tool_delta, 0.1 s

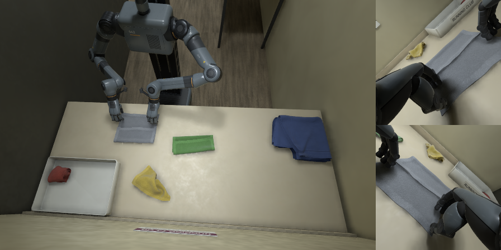R -482 1161 562, 1 100 1, 3 1 -100, 34, tips 16 21 124, 26 72 125, 6 72 124, -15 73 121. L -269 1165 544, 0 100 1, 19 -1 98, 35, tips 17 -21 123, 26 -72 125, 6 -73 125, -15 -73 121. Base. Camera 1196, -3 92 39, 100 4 0

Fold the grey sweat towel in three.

R500495501499499500501t500500500i500500500m500500500r500500500 L500505501501500500501t500500500i500500500m500500500r500501500
